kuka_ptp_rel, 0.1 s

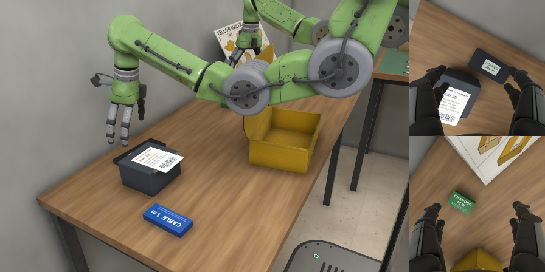R joints 12 -9 75 47 130 136 -113, 531 -291 136, 9 0 -100, -65 -76 -5, 126, tips 18 -74 147, 18 74 147, -18 74 147, -18 -74 147. L joints 9 10 47 57 137 127 -119, 615 269 130, 22 0 -98, 40 -91 9, 112, tips 19 64 147, 18 -64 147, -18 -64 147, -18 64 147. Torso joints 684. Base. Camera 12 786 512, 49 -72 -48, -84 -54 -5

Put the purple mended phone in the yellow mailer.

R: PTP_REL {A1 0.02, A2 -0.13, A3 0.10, A4 0.07, A5 -0.01, A6 0.03, A7 -0.04}
L: PTP_REL {A1 -1.51, A2 5.62, A3 -4.25, A4 -3.58, A5 -0.42, A6 -0.60, A7 10.04}
L: GRIP(98.5)
L: SET_thumb({thumb_x 0.0, thumb_y -2.1, thumb_z 0.0})
L: SET_index({index_x 0.0, index_y 3.3, index_z -0.1})
L: SET_middle({middle_x 0.0, middle_y -2.8, middle_z -0.1})
L: SET_ring({ring_x 0.0, ring_y -2.4, ring_z -0.1})
